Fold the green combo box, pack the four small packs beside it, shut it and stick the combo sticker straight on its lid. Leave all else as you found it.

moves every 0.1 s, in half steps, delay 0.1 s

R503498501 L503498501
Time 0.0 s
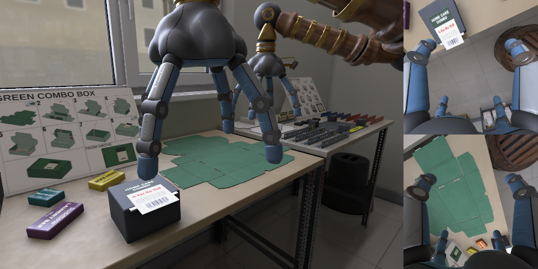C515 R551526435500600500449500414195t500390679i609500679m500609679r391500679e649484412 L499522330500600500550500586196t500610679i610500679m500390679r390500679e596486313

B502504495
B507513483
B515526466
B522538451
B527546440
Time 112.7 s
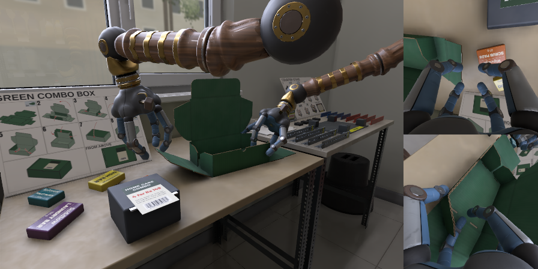C515 R549564450434566463451499587157t500422678i501500673m504598679r468502676e681469440 L461550402520597513483516403056t500538679i538500679m500462679r462500679e536481337

L487546490500488491500
L497514497499496498500
hold
hold
hold
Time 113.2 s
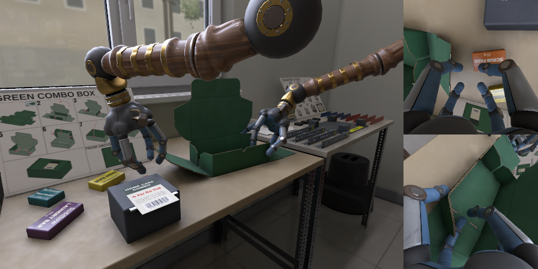C515 R549564450434566463451499587157t500422678i501500673m504598679r468502676e681469440 L458558401525596514492516402056t500538679i538500679m500462679r462500679e530478340

hold
Lt500491502i499500500m500493500r507500501
Lt500489500m500493499r507500500
Lt500479492m500492500r507500500
Lt500474485m500491500
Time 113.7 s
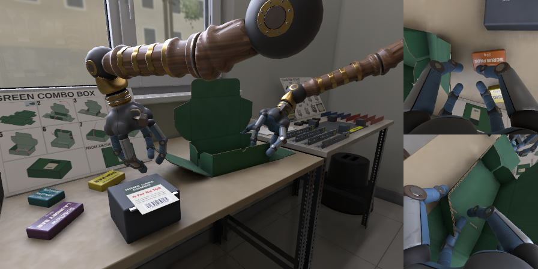C515 R549564450434566463451499587157t500422678i501500673m504598679r468502676e681469440 L458558401525596514492516402052t500528679i538500679m500457678r468500679e531479340

Lt500477486m500490501
Lt500481488
Lt500484489
Lt500485489m500498500
Lt500484482
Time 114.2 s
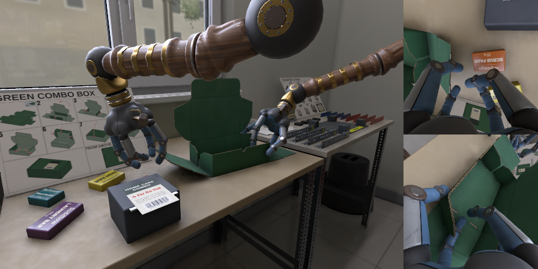C515 R549564450434566463451499587157t500422678i501500673m504598679r468502676e681469440 L458558401525596514492516402027t500492658i537500679m500446679r470500679e531479340

Lt500484483
Lt500485483
Lt500487482
L502498499
L511496504503498497500t500496492
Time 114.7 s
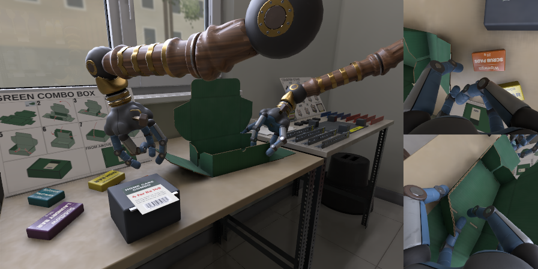C515 R549564450434566463451499587157t500422678i501500673m504598679r468502676e681469440 L458558401525596514492516402004t500469630i537500679m500446679r470500679e531479340

L518494512506498493500t500499495e504498509
L524484516505498491500t500499495
L529474518505500491500i505497501m502498500
L534472518504500494500i509493502m504495500
L537472521i513491504m506493501
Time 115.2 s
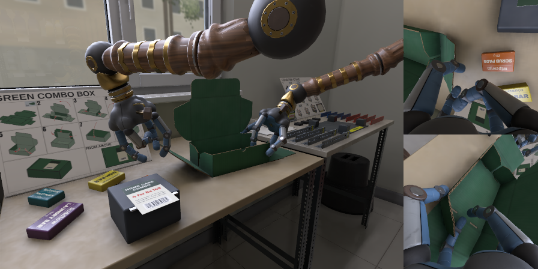C515 R549564450434566464451499587157t500422678i501500673m504598679r468503676e681469440 L463553404531593518494521402000t500466622i534503677m498448678r470500679e532479340

L543474523501500497500i514490504m507491501
L548478525i512491503m502496500
L553482527i505497502m497502500
L557486530i496505500m496505500
L558490529i488510498
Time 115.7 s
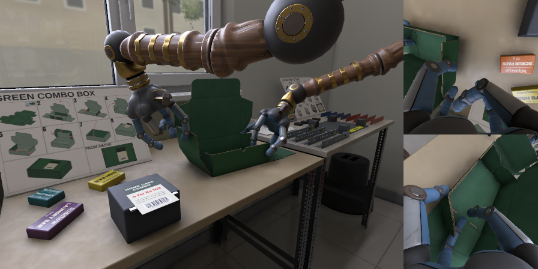C515 R549564450434566463451499587157t500422678i501500673m504598679r468503676e681469440 L475546411533593519494522403005t500466621i547493681m502442679r470500679e538481339

L558494529499500503500
L557500530498500505500i493505498m499501500
L557506530495500509500i495504499
L554512529494500511500i497503499
L553522527492500512500
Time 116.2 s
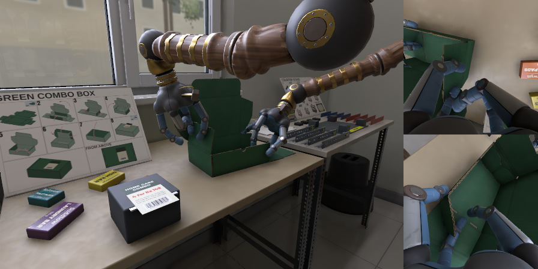C515 R549564450434566463451499587157t500422678i501500673m504598679r468503676e681469440 L491546419527595516493518402001t500466622i533505679m499445679r470500679e545483335

L543534523492500517500m502499500
L537546519489500520500m505496501
L527554512481500528500m507494502
L518552507478502536500t500500501m507493502
L511546504485506531500m500499500
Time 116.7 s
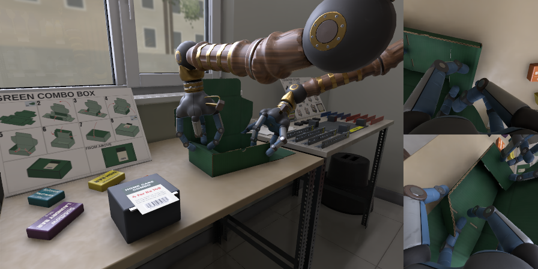C515 R549564450434566463451499587157t500422678i501500673m504598679r468503676e681469440 L500555424508600504491505400003t500466622i528507675m504443680r470500679e551485334

L502530499491510519500m496502499
L497516497493514514500
L497512497492516512500t500500499m497502499
L498512496492520512500
L498512496492526512500
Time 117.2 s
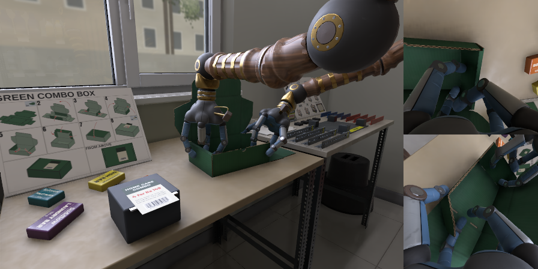C515 R549564450434566463451499587157t500422678i501500673m504598679r468503676e681469440 L500562424491599495480493402002t500465622i532504678m500444679r470500679e553485335

L497510497491528510500t500500501
L494508496492528506500
L494506496491528504500
L493506494492530501500
L493504494493534499500
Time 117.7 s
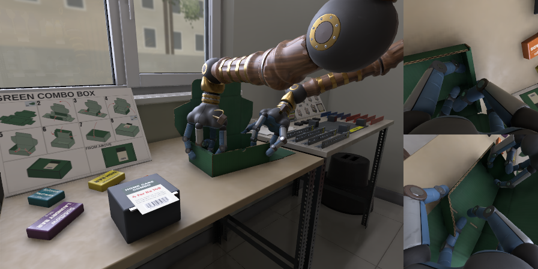C515 R549564450434566463451499587157t500422678i501500673m504598679r468503676e681469440 L499564424483598490456483412001t500465622i533503678m500445679r470500679e553484336

L492504492493536499500t500500499
L492502491493536499500r500498499
L492500492491536500500t500500501r500496499
L492498492490536502500t500501500r501494498
L495498493489534505500r501491499
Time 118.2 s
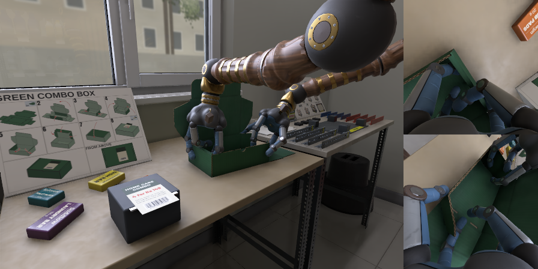C515 R549564450434566463450499587157t500422678i501500673m504598679r469503676e681470440 L497564423481598489430479432001t500465622i533492678m500445679r469504679e553484336

L498498494493524503500r502490500
hold
L500502496497510503500
hold
Lt500499501m500508501r502490500
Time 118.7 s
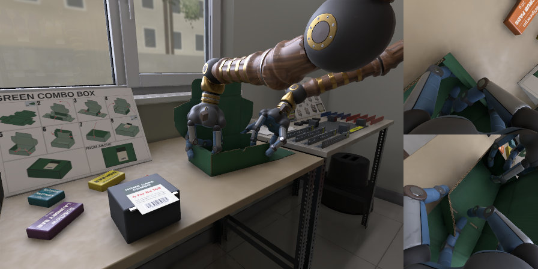C515 R549564450434565463451499587157t500422678i501500673m504598679r469504676e681470439 L497564423479597488424476440002t500466622i533486678m500445679r469507679e553484336

Lm500506502r504490499
Lm500506502r505490499
Lt500500499m500506501r506490498
L502502495m500506501r507490498
Lt500501500m500506501r508490498
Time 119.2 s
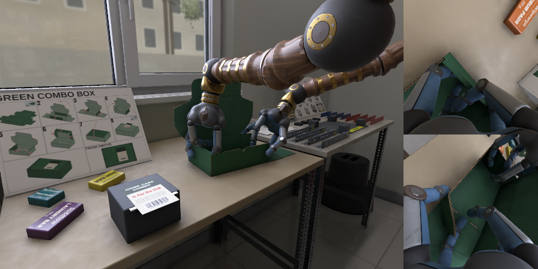C515 R549564450434565463451499587157t500422678i501500673m504598679r469503676e681470439 L497564423479597488424476440000t500465622i533486678m500453681r469508679e553484336

Lm500506501
hold
hold
hold
L501502493495510504500t500499500m500508500r500490500
L501500493493512505500
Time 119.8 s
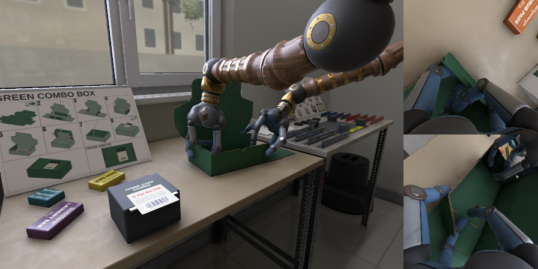C515 R549564450434565463451499587157t500422678i501500673m504598679r469503676e681470439 L497564423479597488424476440000t500466622i534486678m500460682r470508679e553484336

L499500492494512507500m500509499r500490499
L497500493494510507500m500511497r503490498
L497502493492510508500t500500501m500510497r504490498
L497502493493512509500t500501500r505490499
L497502493493512509500
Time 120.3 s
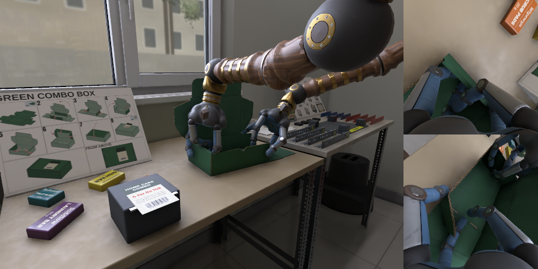C515 R549564450434565463451499587157t500422678i501500673m504598679r469504676e681470439 L496563422476596485423472442000t500465622i532484677m500474680r469509678e553484337

L495502493493510509500
hold
L497502493m500503499r501490501
Lt500501500m500505499r501490502
Lt500502499m500507498r502490501
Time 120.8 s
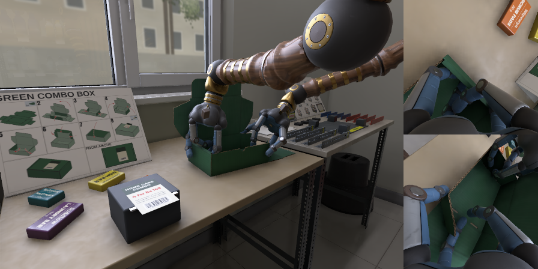C515 R549564450434565463451499587157t500422678i501500673m504598679r469504676e681470439 L496563422473595484424468444000t500465620i533482677m500476679r469510679e553484337

L497506493497510503500t500504501m500508497r505490500
L499510492498510501500m500509496r507490498
L499512492502508499500t500501500m500509495r509490496
L499512492503504497500
L499516492502504495500
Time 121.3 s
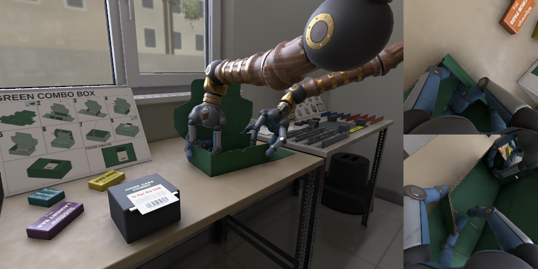C515 R549564449434565463451499587157t500422678i501500673m504598679r469504676e681470439 L496564423476596486423472443000t500468619i533484677m500479678r470512678e553484337

L499518492504504494500t500496504m500498501r500490501
L500520491508502492500t500495506m499494502r498490502
L500524491507500491500t500497506m498491504r497490503
L500524491503502492500t500501502m499497501r499490502
Lt500506506m500501500r501490501
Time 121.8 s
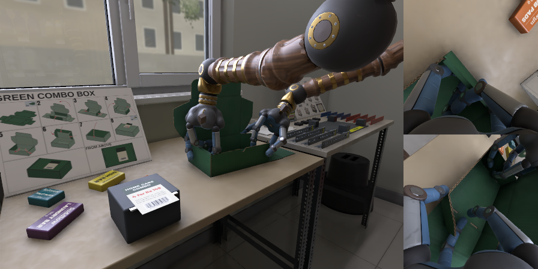C515 R549564449434565463451499587157t500422678i501500673m504599679r469504676e680470439 L497565423485599492424483438000t500462620i533491678m499474680r468509680e552484335

L499520492t500507507m501503499r504490499
hold
L498520490498506501500
L498522490502502495500
L498526490504500489500
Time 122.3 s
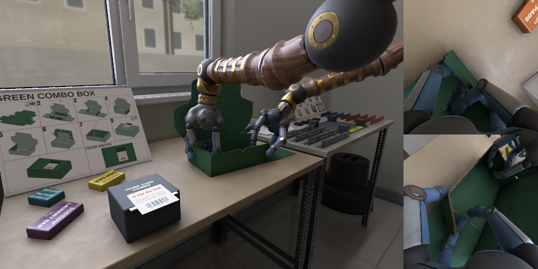C515 R549564449434565463451499587157t500422678i501500673m504599679r469504676e680470439 L497565423486599493424485437000t500465617i533493678m500477679r468510680e552484335

L498530490505498487500t500501506m500501499
L498534490505496487500t500503509r504490498
L499532492t500506512m500501500r505490497
Lt500507511r506490496
Lt500507512
